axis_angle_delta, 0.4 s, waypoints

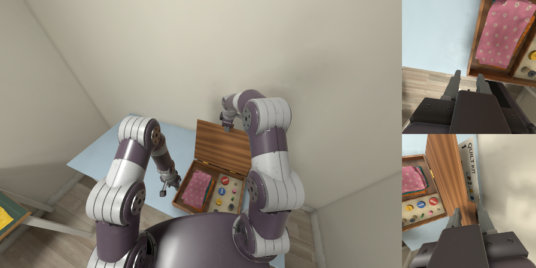R 562 -244 405, 29 -17 -94, 83 -45 34, 39. L 350 100 182, 1 -1 -100, -49 -87 0, 39. Base. Camera 22 -12 939, 68 -9 -72, -14 -99 0

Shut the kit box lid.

right position: 0.1 0.0 -0.1
left position: 0.1 0.0 -0.1
base: -0.6 0.3 0.0
